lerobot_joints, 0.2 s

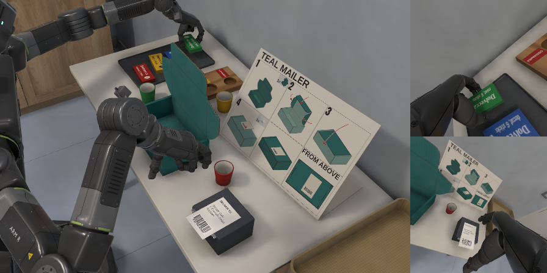R joints 103 73 -53 121 -97 98 -136, 440 -320 250, 0 0 -100, 100 0 0, 96, tips 15 -12 123, 24 105 124, 6 106 125, -10 40 67, -21 39 60. L joints 89 41 -62 44 65 -61 7, 726 443 58, 0 0 -100, -99 -12 0, 44, tips 15 -18 124, 24 -77 125, 7 -77 125, -10 -40 60, -21 -40 55. Torso joints 172. Base. Camera 266 -939 974, 25 67 -70, 94 -34 1
{"right_j1.pos": 102.6, "right_j2.pos": 72.6, "right_j3.pos": -53.4, "right_j4.pos": 120.6, "right_j5.pos": -96.9, "right_j6.pos": 97.7, "right_j7.pos": -135.6, "right_grip.pos": 100, "right_thumb_x.pos": 15.1, "right_thumb_y.pos": -12.3, "right_thumb_z.pos": 123.0, "right_index_x.pos": 23.7, "right_index_y.pos": 105.4, "right_index_z.pos": 124.3, "right_middle_x.pos": 6.1, "right_middle_y.pos": 106.3, "right_middle_z.pos": 125.3, "right_ring_x.pos": -10.0, "right_ring_y.pos": 40.0, "right_ring_z.pos": 66.6, "right_little_x.pos": -21.0, "right_little_y.pos": 38.7, "right_little_z.pos": 59.8, "left_j1.pos": 89.1, "left_j2.pos": 40.7, "left_j3.pos": -62.0, "left_j4.pos": 43.6, "left_j5.pos": 64.8, "left_j6.pos": -61.0, "left_j7.pos": 7.0, "left_grip.pos": 46, "left_thumb_x.pos": 14.9, "left_thumb_y.pos": -18.0, "left_thumb_z.pos": 124.1, "left_index_x.pos": 23.5, "left_index_y.pos": -76.9, "left_index_z.pos": 125.3, "left_middle_x.pos": 6.7, "left_middle_y.pos": -77.3, "left_middle_z.pos": 124.9, "left_ring_x.pos": -9.8, "left_ring_y.pos": -40.0, "left_ring_z.pos": 60.4, "left_little_x.pos": -21.2, "left_little_y.pos": -40.0, "left_little_z.pos": 54.7, "t1.pos": 172.5, "forward.pos": 0.0, "left.pos": 0.0, "turn_left.pos": 0.0}

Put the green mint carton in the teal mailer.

{"right_j1.pos": 102.6, "right_j2.pos": 72.6, "right_j3.pos": -53.4, "right_j4.pos": 120.7, "right_j5.pos": -96.9, "right_j6.pos": 97.7, "right_j7.pos": -135.6, "right_grip.pos": 100, "right_thumb_x.pos": 14.9, "right_thumb_y.pos": -12.0, "right_thumb_z.pos": 123.1, "right_index_x.pos": 23.8, "right_index_y.pos": 105.4, "right_index_z.pos": 124.3, "right_middle_x.pos": 5.4, "right_middle_y.pos": 106.3, "right_middle_z.pos": 125.3, "right_ring_x.pos": -10.1, "right_ring_y.pos": 40.2, "right_ring_z.pos": 66.4, "right_little_x.pos": -20.7, "right_little_y.pos": 38.6, "right_little_z.pos": 59.8, "left_j1.pos": 90.6, "left_j2.pos": 46.4, "left_j3.pos": -61.5, "left_j4.pos": 58.1, "left_j5.pos": 63.1, "left_j6.pos": -68.7, "left_j7.pos": 15.3, "left_grip.pos": 31, "left_thumb_x.pos": 16.0, "left_thumb_y.pos": -37.4, "left_thumb_z.pos": 120.0, "left_index_x.pos": 22.5, "left_index_y.pos": -66.0, "left_index_z.pos": 123.5, "left_middle_x.pos": 6.4, "left_middle_y.pos": -66.4, "left_middle_z.pos": 122.1, "left_ring_x.pos": -9.8, "left_ring_y.pos": -40.6, "left_ring_z.pos": 57.8, "left_little_x.pos": -21.0, "left_little_y.pos": -40.2, "left_little_z.pos": 53.5, "t1.pos": 172.5, "forward.pos": -0.1, "left.pos": -0.1, "turn_left.pos": 0.0}
